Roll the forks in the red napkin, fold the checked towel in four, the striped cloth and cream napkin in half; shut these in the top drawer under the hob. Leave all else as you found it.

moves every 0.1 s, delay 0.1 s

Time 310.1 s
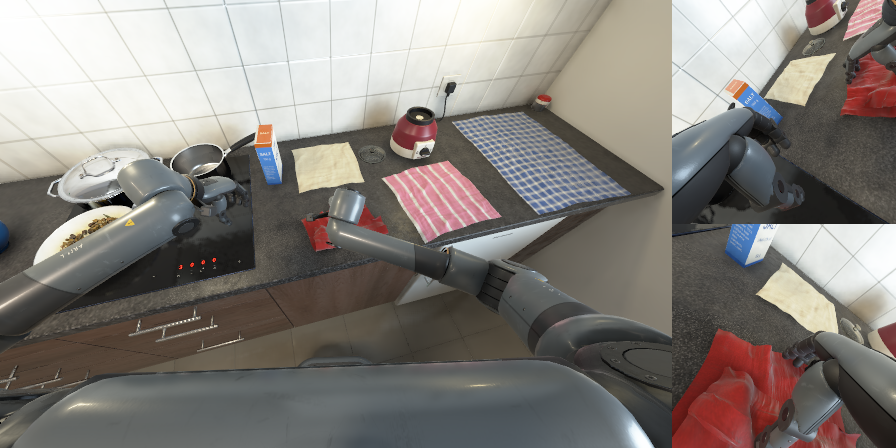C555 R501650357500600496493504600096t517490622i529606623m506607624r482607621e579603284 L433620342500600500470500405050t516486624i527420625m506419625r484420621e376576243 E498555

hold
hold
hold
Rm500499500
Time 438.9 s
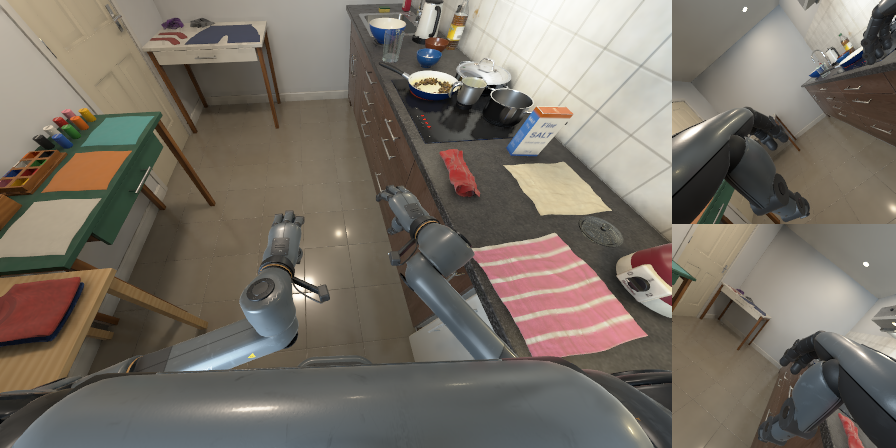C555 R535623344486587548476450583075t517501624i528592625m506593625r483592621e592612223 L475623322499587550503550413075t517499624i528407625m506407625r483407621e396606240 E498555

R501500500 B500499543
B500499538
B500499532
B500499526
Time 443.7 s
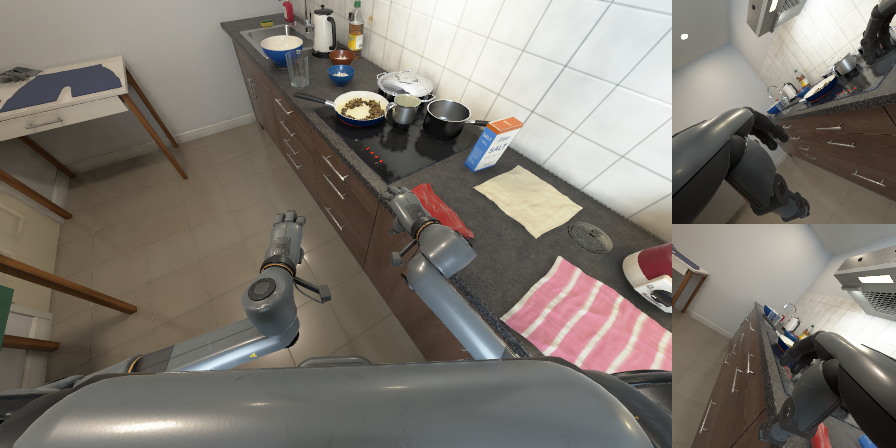C555 R536623343487587548477450583075t517501624i528592625m506593625r483592621e591612226 L476623322499587550502550413075t517499624i528407625m506407625r483407621e396606235 E498555

B508501412
B508501410
R501500500 B509501409
B509501409
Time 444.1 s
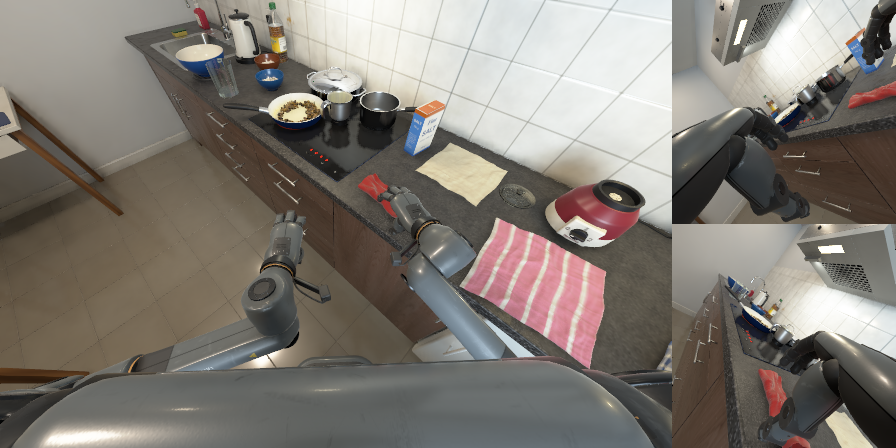C555 R536623343487587548477450583075t517501624i528592625m506593625r483592621e592612224 L476623322499587550502550413075t517499624i528407625m506407625r483407621e396606238 E498555

B508501408
B508501408
B509501411
L500499500 B509501412
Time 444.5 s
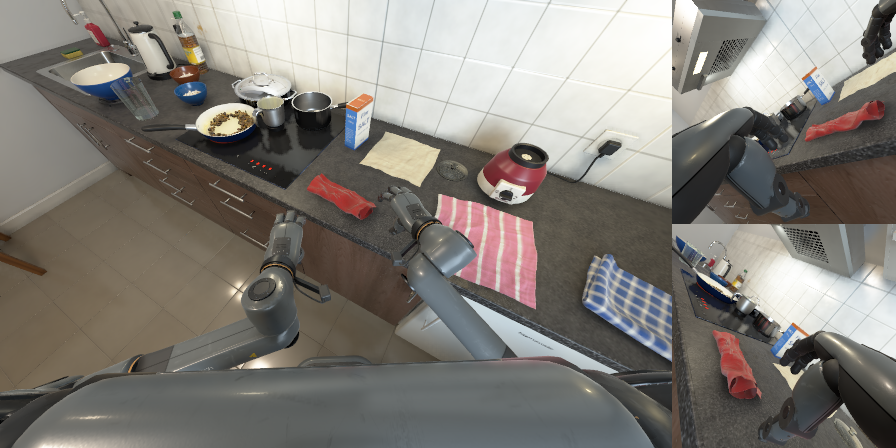C555 R536623343487587548477450583075t517501624i528592625m506593625r483592621e591612226 L476623322499587550502550413075t517499624i528407625m506407625r483407621e396606235 E498555

B508501412
B508501414
B509501418
B509501421
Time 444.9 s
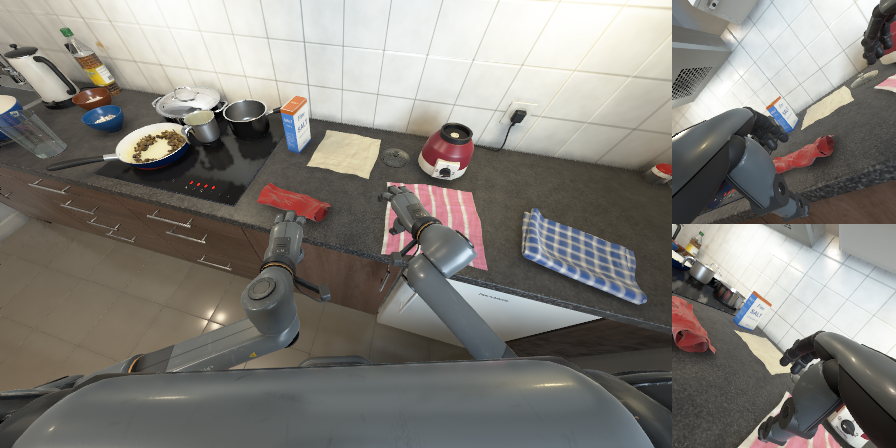C555 R536623343487587548477450583075t517501624i528592625m506593625r483592621e591612226 L476623322499587550502550413075t517499624i528407625m506407625r483407621e396606235 E498555

B508501423
R499500501 B507501427
B507502432
L500500499 B507502437
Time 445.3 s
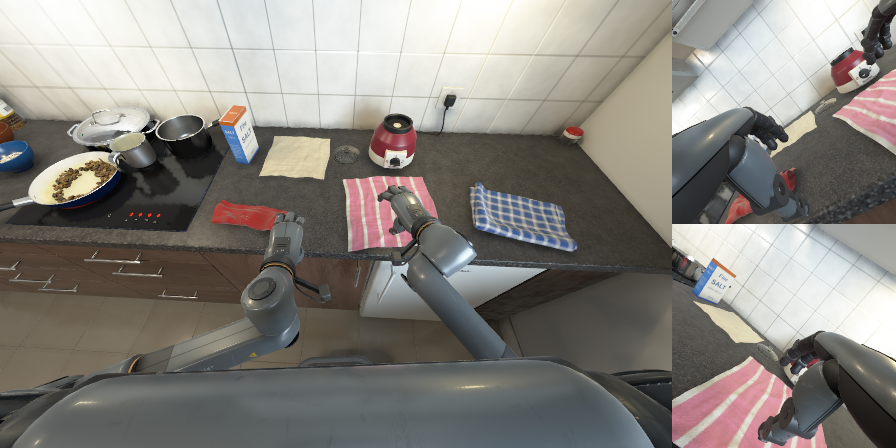C555 R536623344487587548477450583075t517501624i528592625m506593625r483592621e591612226 L476623322499587550502550413075t517499624i528407625m506407625r483407621e396606235 E498555

B507502440
R499500500 B506502444
L499500500 B505502449
B504502455
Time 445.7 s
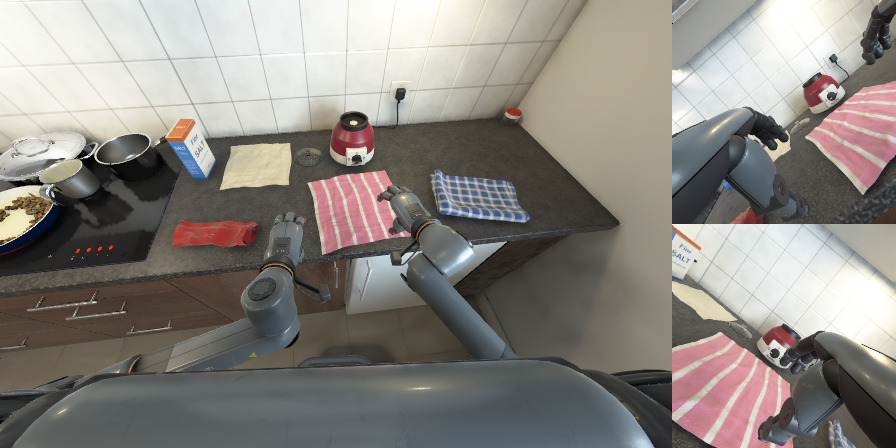C555 R536623344487587548477450583075t517501624i528592625m506593625r483592621e591612225 L476623322499587550502550413075t517499624i528407625m506407625r483407621e396606236 E498555

B504502461
B504502467
R499500500 B503502472
B502502478
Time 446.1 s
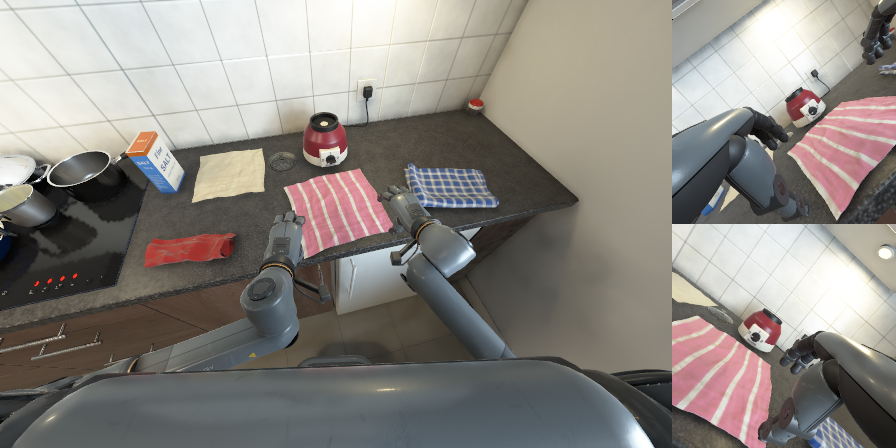C555 R536623344487586548477450583075t517501624i528592625m506593625r483592621e591612225 L476623322499587550502550413075t517499624i528407625m506407625r483407621e396606237 E498555

B502502484
R499499500500499500500 L499500499500499500500 B501502491
B500502496
R500500500
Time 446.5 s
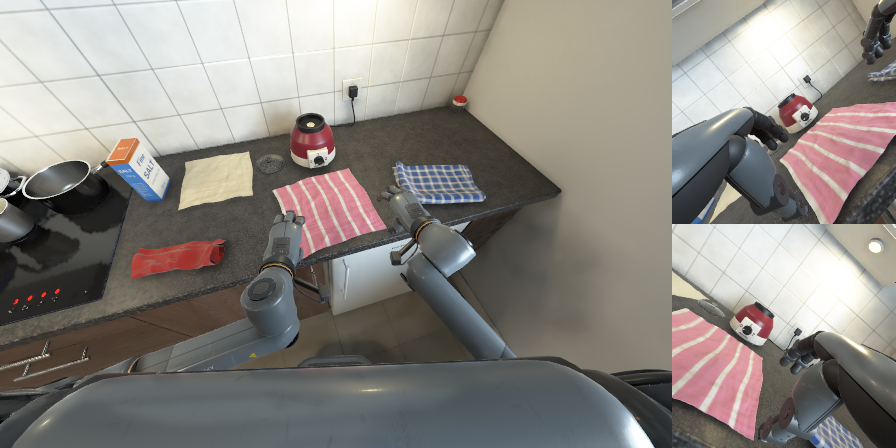C555 R536623344486587548476450583075t517501624i528592625m506593625r483592621e591612225 L476623322499587550503550413075t517499624i528407625m506407625r483407621e396606238 E498555

hold
hold
hold
hold
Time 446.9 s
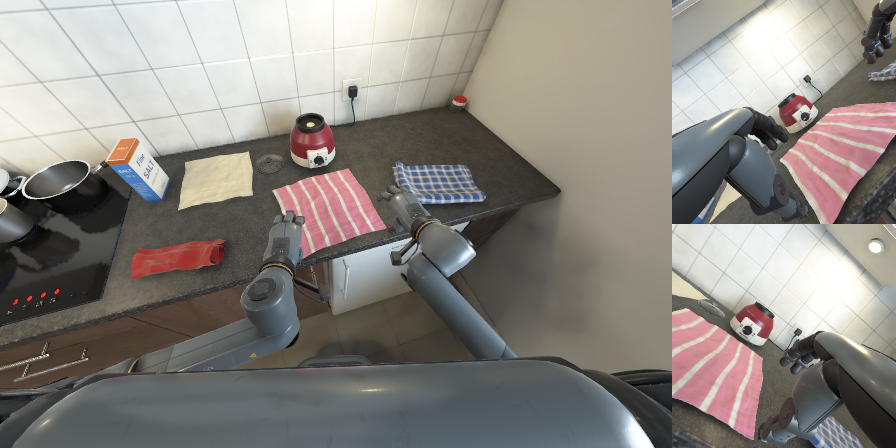C555 R536623344486587548476450583075t517501624i528592625m506593625r483592621e592612225 L476623322499587550503550413075t517499624i528407625m506407625r483407621e396606238 E498555

hold
R500516501498499499500t500499500i500501500m500501500r500502500 L500519500501499500500 B500500500
R499533502495498498500t500498500i500502500m500503500r500503500 L500537500502498500500
R499537503494497499500m500502500 L501542500502498500500e505504494
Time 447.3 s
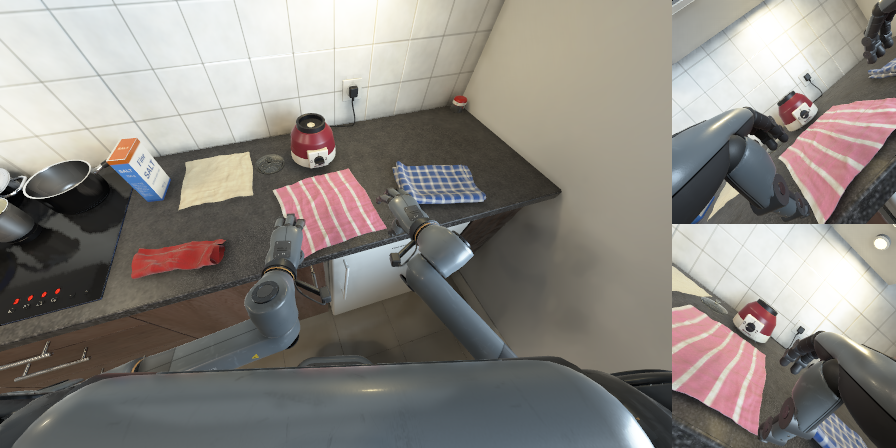C555 R536628344487588546475452584076t517500624i528593625m506593625r483593621e592612225 L475629322498586551504551414075t517499624i528407625m506407625r483407621e397606237 E498555

R500534503495497499500t500497500i500503500m500503500r500503500 L501539500502498500500e505504498
R500530502495498498500t500498500i500502500 L500535500502497500500e507505498
R500526501494498498500t500498500i500503500m500503500r500502500 L500531499502497500500e508506498
R500521501494498498500 L500525499502498500500
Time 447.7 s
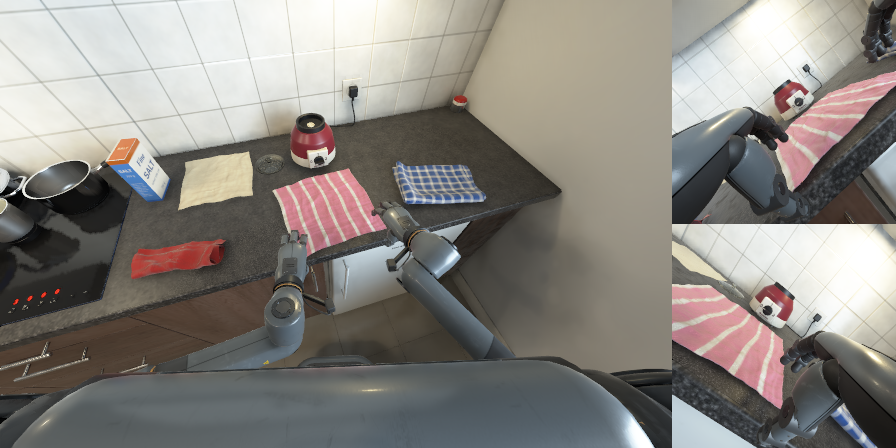C555 R536643345487592538471460587082t517497624i528596625m506596625r483596621e592612227 L476645322496584553507554416075t517499624i528407625m506407625r483407621e399608235 E498555

R500518501495498498500t500499500i500501500m500501500 L500520500502498500500
R500514500497498499500 L501515500
R500511500 L500512500
R500509500 L500510500
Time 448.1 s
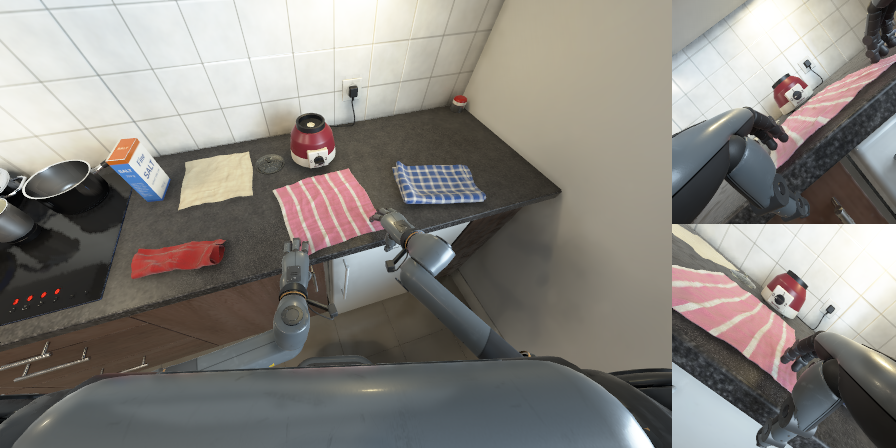C555 R536650345488594532468466588085t516496624i528598625m506598625r483597621e594612231 L476653322494583555509556417075t517499624i528407625m506407625r483407621e402611235 E498555

R499508500 L500509500
R499506500 L500506500
R500504500 L500504500
L500502500
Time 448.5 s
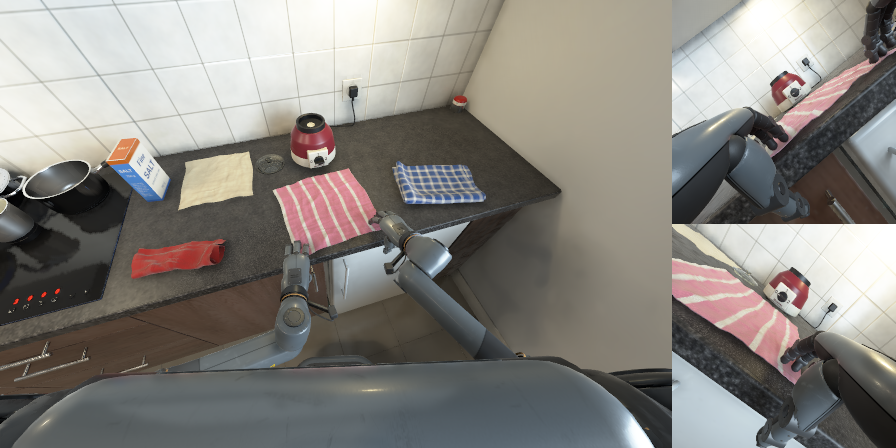C555 R536653345488594532468466588085t516496624i528598625m506598625r483597621e593613231 L476656322494583556509556418075t517499624i528407625m506407624r483407621e403611235 E498555

Li500501500
Lm500501500
Rm500498500 Li500502500
R500501499i500499500m500499500r500499500
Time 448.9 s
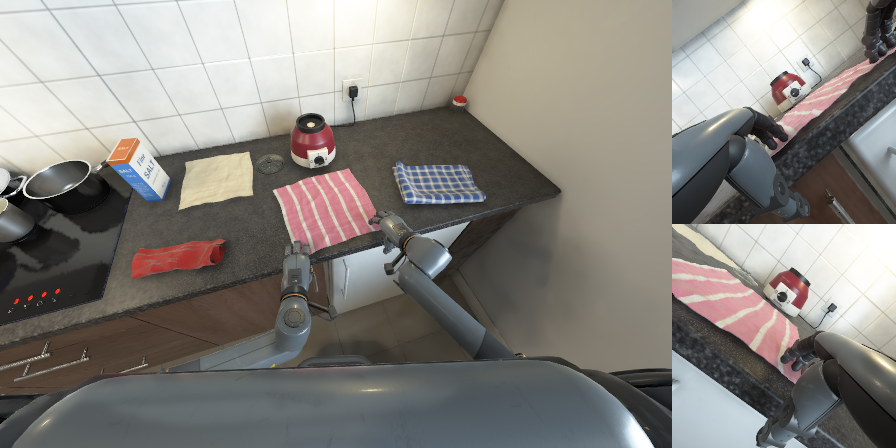C555 R536653345488594533468465588086t516496624i528598625m506599624r483597621e592613230 L476657322495583556509556418076t517499624i528407625m506407624r483407621e403611235 E498555

R501502496501501501500t500504501i500497501m500498501r500495500 L500502498i500502500
R502502492503502501500t500502500i500498500m500497500r500499500 L500502495500501501500m500502501
R503503490504502501500t500506501i500496501r500496500 L500502494500502501500i500503500
R503503489504501502500t500499499i500498500m500498500r500501500 L501501494500502500500
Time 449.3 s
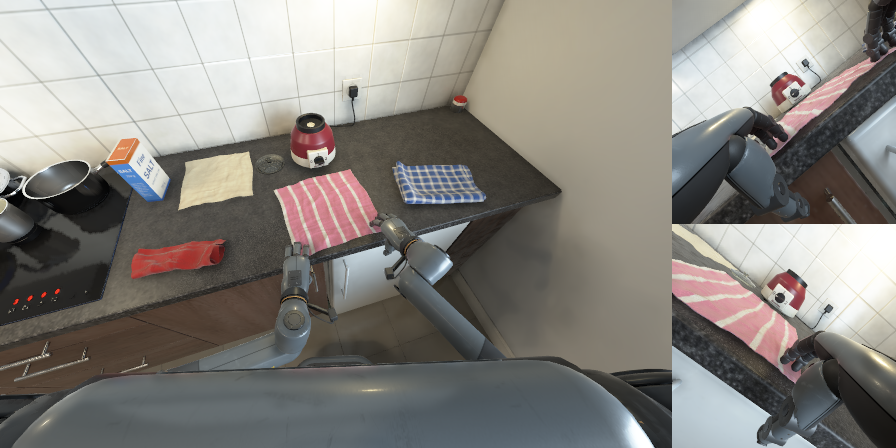C555 R536654343488593536469462587082t517499624i528596625m506598624r483594621e591613226 L476657321494582556508557418076t517499624i528406624m506406625r483407621e403611234 E498555

R503503490504501502500t500502500i500497500m500498500r500497500 L501502494500502500500m500503500
R503502490504502501500t500510501i500493501m500496501 L501502494
R502502490504502501500t500501500i500499500m500499500r500499500 L501502494500501500500m500503500
R502502490504502501500t500507500i500495500m500497500r500498500 L500502494500502500500
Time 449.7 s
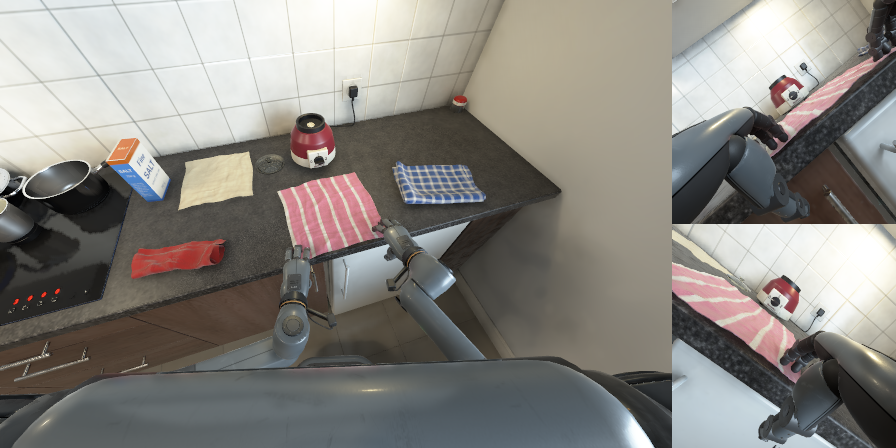C555 R537654338486589543473455585073t517505625i528593625m506595625r483592621e584614215 L476657318496582558506558419075t517499624i528408624m506407625r483407621e401610233 E498555

R503503490504502501500t500495499i500500499r500502500 L500502494500502500500m500503500
R503503490504501502500t500502500i500497500m500497500r500497500 L500502494500502500500i500503501
R503502490504501502500t500496499i500499500r500501500 L501502494e496497501
R502502490504502501500i500499500 L501502495500501500500m500504500
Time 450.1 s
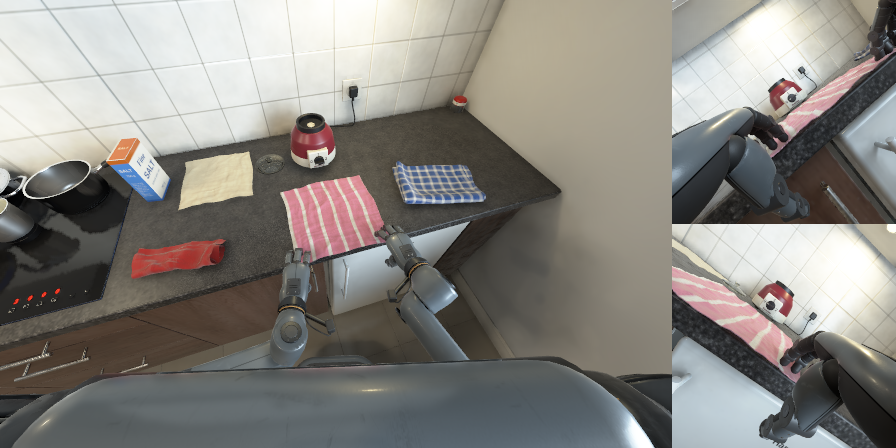C555 R538655334485586548475450583073t517504624i528592624m506594624r483591621e580614209 L477657316497581558503559419075t517499624i528407625m506407625r483407621e400609233 E498555

R501502494 L500502497500501500500
Lm500503499
hold
Rm500498500
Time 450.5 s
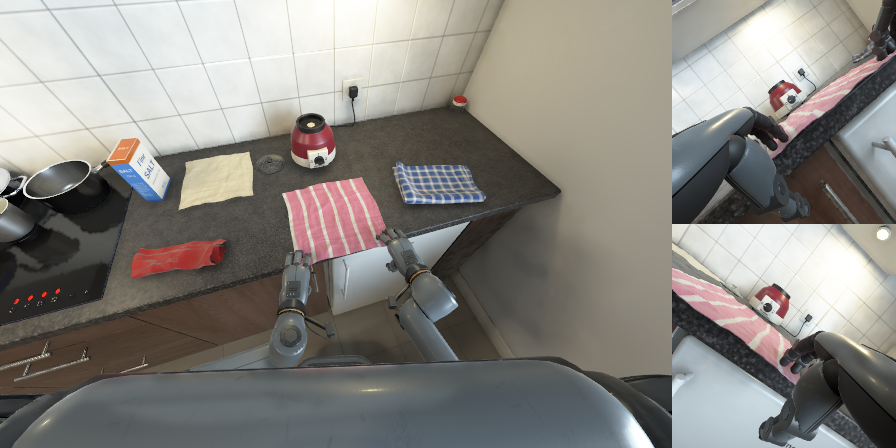C555 R539655332485585551477447582075t516501623i528592624m506593625r483592621e575613205 L477657315498581559503559419074t517499624i528408625m506408624r483407621e399609233 E498555

Ri500500501 Lm500502500
R500500501501500500500t500502500i500498500m500497500r500498500 L500502500500500500500t500498500i500503500r500502500
R500500502505500502500t500505500i500496500m500499500r501494500 L499501501503500500500t500497500i500501500r501506500
R500499503510500503500t500503500i500499500m500498500r500499500 L498499502507500500500t500492500i500504500m500503500r501506500
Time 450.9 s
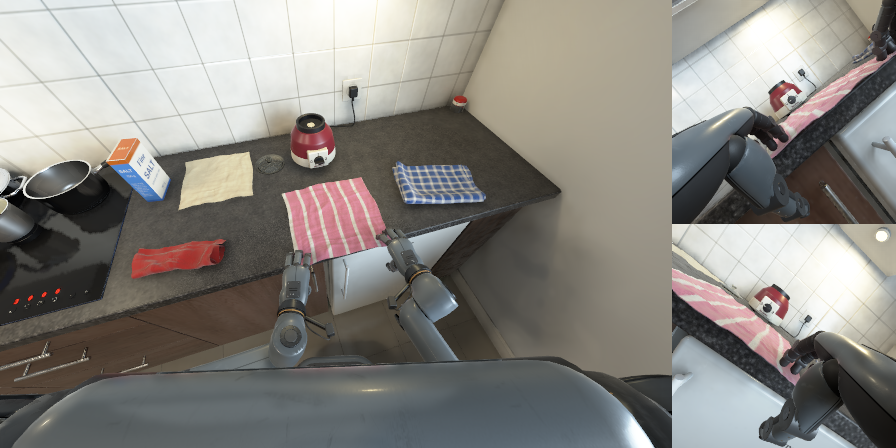C555 R539655333485584552477445581073t517502623i528591625m506592624r483591621e574613204 L477657315498580560503560420073t517498624i528408625m506409624r483408621e399609233 E498555

R498498504513500504500t500503500i500499500r500496500 L497497503509500501500t500497500m500502501r500502500
R498499504513500504500t500508500i500496500m500496500r500495500 L498496503509500501500t500496500i500503500m500502500r500504500
R498499504510500503500t500502500m500495500r500497500 L500497504507500500500t500499500i500501500m500502501r500501500
R498499505508500502500t500505500m500498500r500497500 L501499505506500500500m500501500r500504500
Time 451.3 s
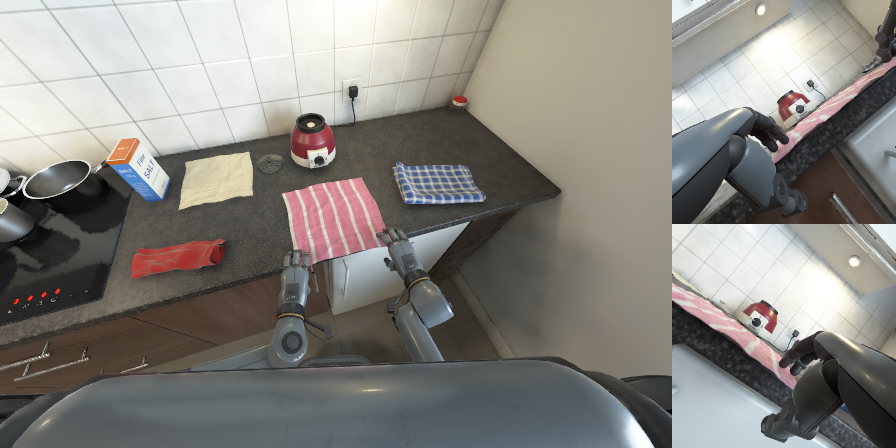C555 R538654335480571567480430568062t517509623i527587625m506588624r484585621e561615202 L476655317497571570502570429064t517493624i527412625m506412624r484414621e400609234 E498555

R499500507506500502500t500501500i500498500m500498500 L502500506507500500500t500493500i500504500m500502500r500502500
R498500507506500502500t500503500i500495500m500495500r500496500 L502500507507500500500t500496500m500505500r500504500
R498500506506500502500 L502500507506500500500t500496500i500504500m500505500
R498500506506500502500t500504500i500495500m500495500r500496500 L501500506506500500500t500497500i500504500m500505500r500504500
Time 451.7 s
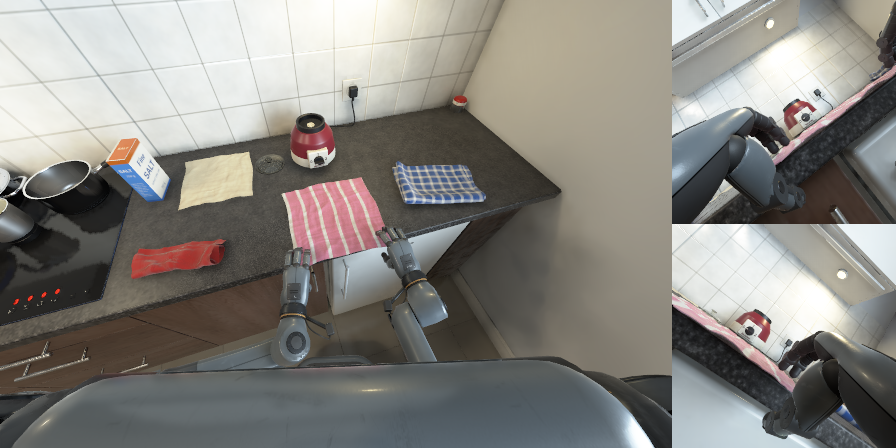C555 R537654338478564574482423561055t517511623i527582625m506583625r484582621e556616205 L477655320497564577503577436056t517488624i527416625m506416625r484418621e402610236 E498555

R498499506506500502500t500501500i500499500m500499500 L501499505506500501500i500504500m500505500
R498499505505500501500t500506500i500497500m500499500r500496500 L501499505505500501500t500497500i500505500m500505500r500505500
R499499503503500501500t500501500m500498500r500498500 L501499503503500500500t500497500i500505500m500505500
R500498501t500504500i500495500m500495500r500495500 L501498500t500499500i500501500m500501500r500505500
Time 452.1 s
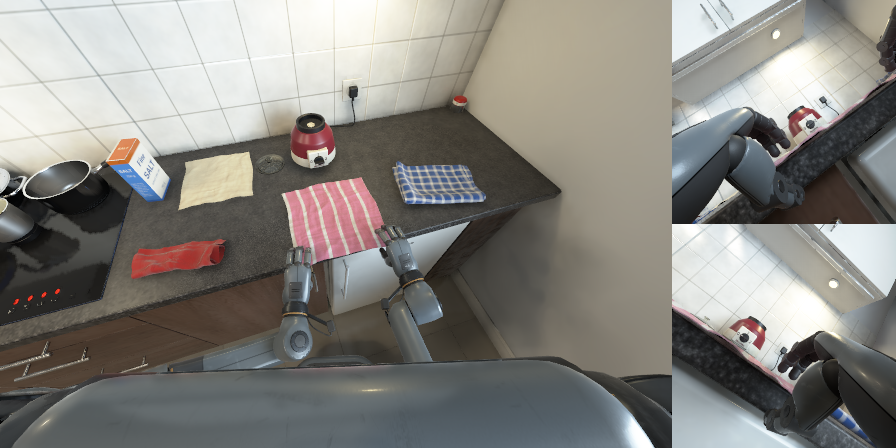C555 R536653340477558578484418555048t517515623i526579625m506581625r485578621e553617207 L477654322497558582502582442047t517485624i526421625m506422625r485422621e403611238 E498555

R501497499t500504500i500495500m500495500 Lt500492499i500504499m500502499
R501497498i500495500m500495500r500494500 L500498498t500497500i500505500m500505500r500505500
R501498498t500504500i500495500m500495500 L499497498t500496500
R500498498t500503500i500495500m500495500r500495500 L500497498t500497500i500504500m500504500r500505500
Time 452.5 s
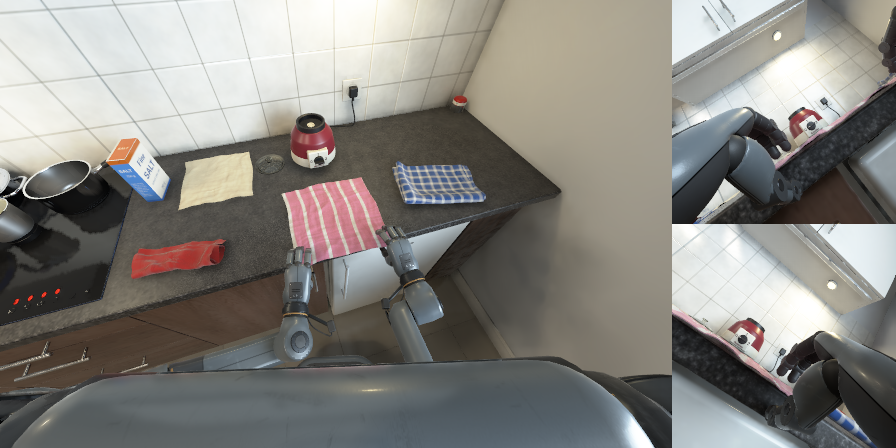C555 R537652339477557578484418555038t517519623i526573625m506575625r485572621e554617207 L477653322497558582502582442038t517481624i526426625m506427625r485428621e403611238 E498555

R500498498t500504500i500496500m500495500 L500498498t500496500i500505500m500504500
R501497498t500504500i500495500m500495500r500496500 L500498498t500496500i500505500m500505500r500504500
R501497498t500504500m500495500 L500497498t500496500i500505500
Rt500504500i500495500m500495500r500496500 L500497499t500496500i500505500m500505500r500504500
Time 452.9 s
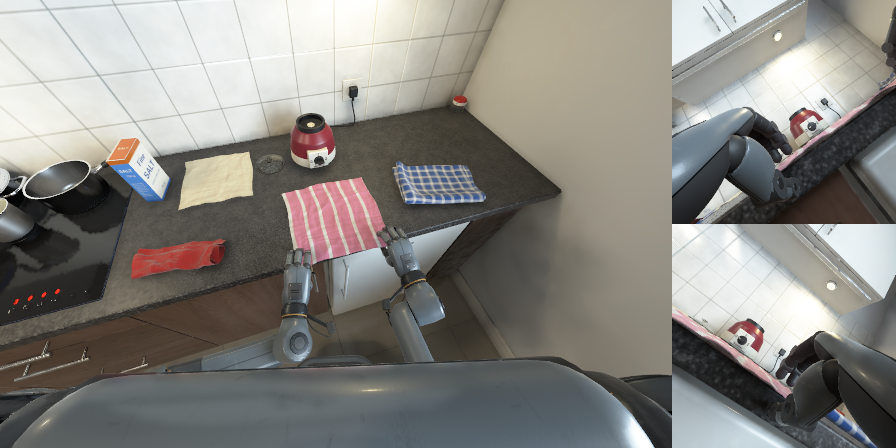C555 R537651339477558578484418555029t517523624i525568625m506569625r486568621e554617206 L477652321497558582502582442029t517477624i526431625m506431625r486432621e403611238 E498555

R500498499t500504500m500496500 L500498499t500496500m500504500
R500497499t500504500i500496500m500495500r500495500 L500498499t500496500i500505500m500505500r500505500
R501497498t500504500 L500497498t500496500
R501498498t500504500i500496500m500495500r500495500 Lt500495500i500505500m500505500r500505500
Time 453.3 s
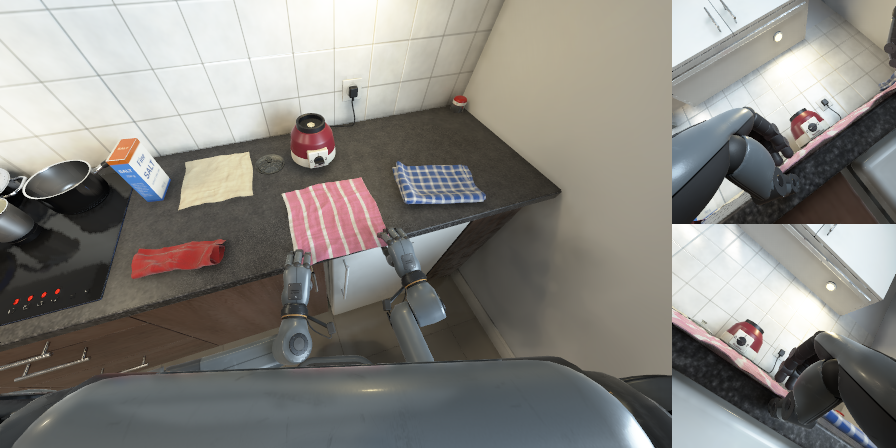C555 R537650338477558578484418555020t517528624i525563625m506564625r486564621e554616205 L477651320497558582502582442019t517472624i525436625m506437625r486436621e402611237 E498555

R500498499t500505500m500497500 L500498498t500495500m500503500
R500498499t500505500i500495500m500496500r500496500 L500498498t500495500i500504500m500504500r500504499
R501498498t500505500m500497500 L500498499t500495500i500503500m500503500
Rt500502500i500498500m500499500r500495500 L500498499t500496499i500503499r501506500
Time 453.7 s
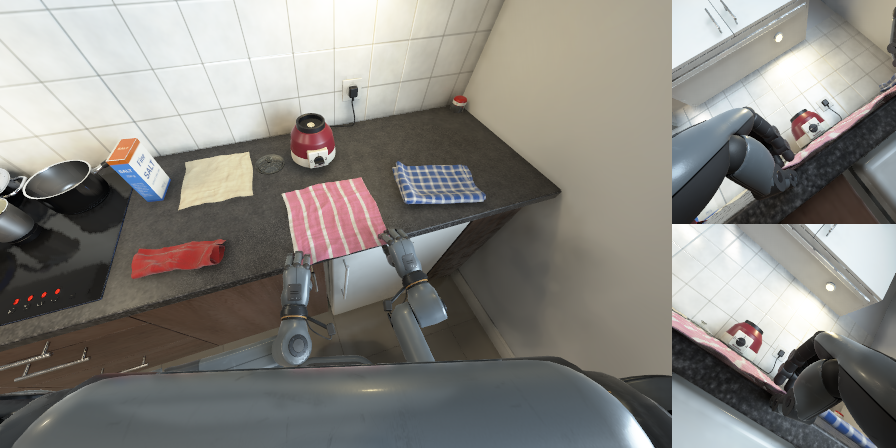C555 R537649337477558578484418555010t517533624i525559625m506559625r486559621e555616204 L477650319497558582502582442009t517466624i525441625m506441625r486441621e402610237 E498555

R500499499t501508498i500496499m500497499r501494500 L501498498t500498500i500503500m500502500r500502500
R500499499t500504500i500495500m500495500 Lt500496500i500505500m500505500r500505500
R500499499t500504500r501494499 Lm500505500r500505500
Rt499502501i500496500m500496500r501494499 Lt500496500i499506500m500505500
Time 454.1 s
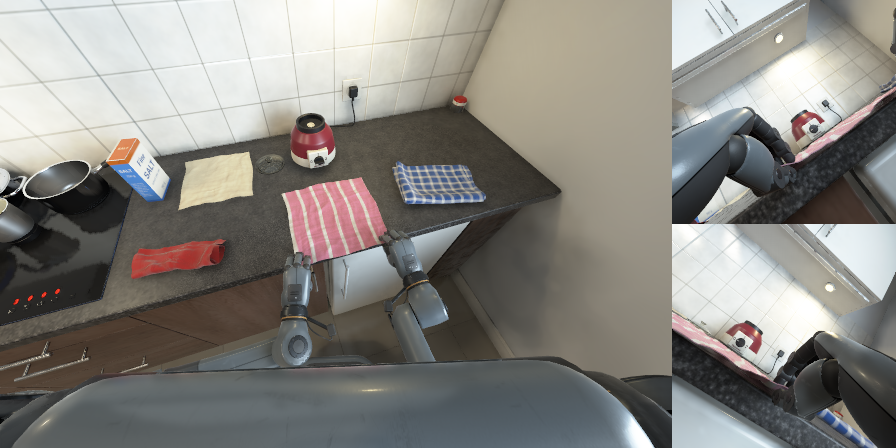C555 R537649337477558578484418555000t517539623i524555625m506555625r487553621e555616203 L478650319497558582502582442001t517462624i524445625m506445625r487446621e402610236 E498555

Rt500504500i499494499m500495500 Lt500495500i499506500m500505500r500505500
Rt500505500m500495500 Li499506499m500505500r500504500
Rt500507500i499494499m500495500 Lt500493499
Rt501508498m500498499 Lt501491497i499506498m500503498
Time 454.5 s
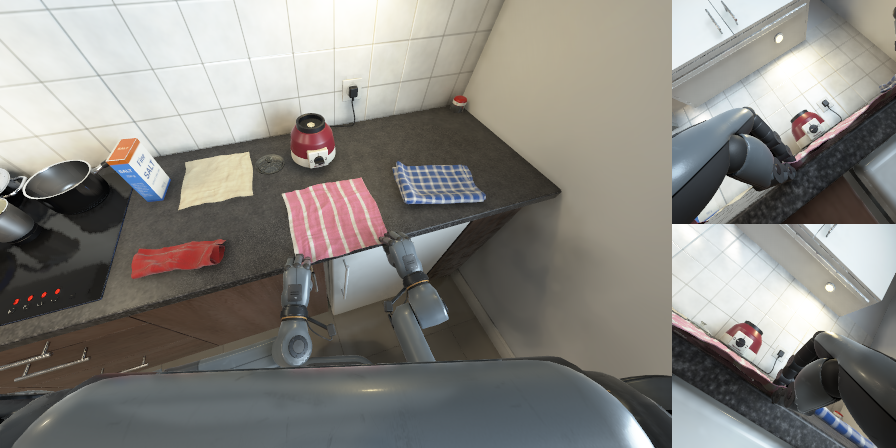C555 R537649337477558578484418555000t517538625i524552625m506551626r487548621e555616203 L478650319497558582502582442000t517462625i524447626m506450626r487452621e402610236 E498555

Rt502516494i499490496m500494497 Lt502484494i499511496m500505497
Rt503523490i499485494m500491495 Lt503477491i499515494m500507496
Rt503524491
hold
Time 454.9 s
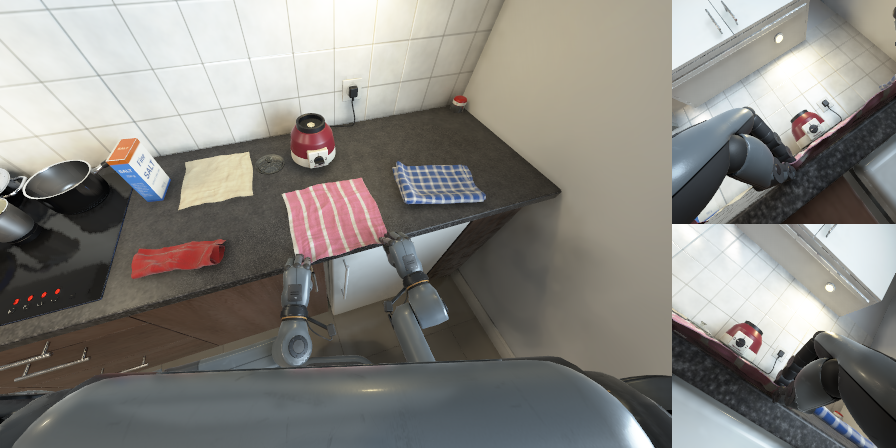C555 R537649337477558578484418555000t516540624i524551625m506550625r487548620e555616203 L478650319497558582502582442000t517461624i524448625m506450625r487452621e402610236 E498555

hold
hold
hold
R500491502497501499500 L498490503497500500500
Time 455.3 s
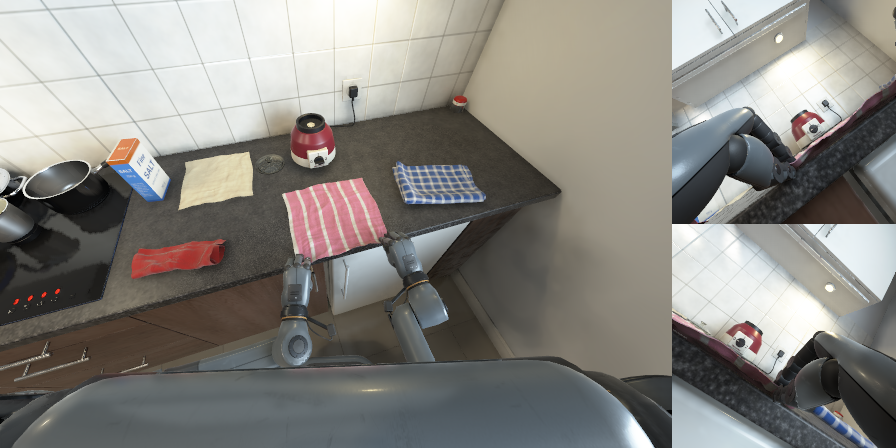C555 R537649337477557578484418555000t516541624i524552625m506550626r487548620e555616203 L478650319497558582502582442000t516460624i524448625m506450625r487452621e402610236 E498555

R499481506494500498500 L497481507494500500500
R498477509492500497500 L496477510492500500500t503479492
R498477511492500497500 L496477511492500500500t503478491
R497477513491500497500 L496476514491500499500e492494504
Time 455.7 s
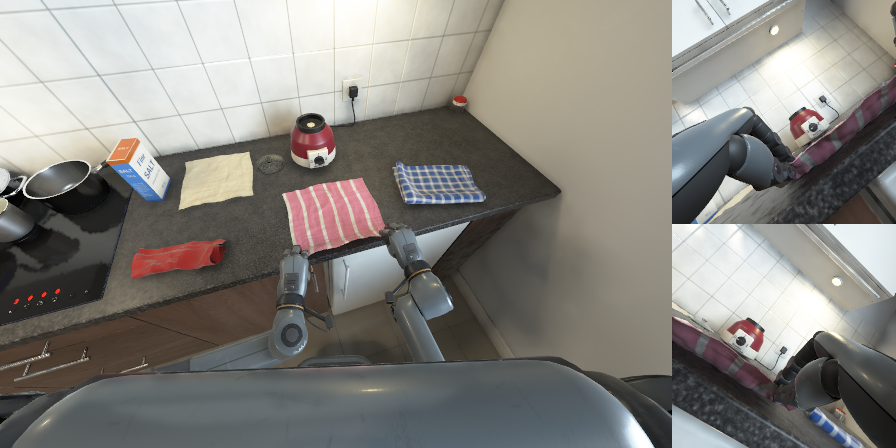C555 R536641340479565573482424563000t516541624i524552625m506550626r487548620e560616204 L476642322497565576502576435000t516460624i524448625m506450625r487452621e399608236 E498555

R497476515490500497500 L495476516489500499500e493495507
R496476517489500497500 L495475518489500500500e495496508
R495476519489500497500e545498542 L495475519489500500500e498497510
R495475521489500497500e542496550 L494475521488500500500e499497515
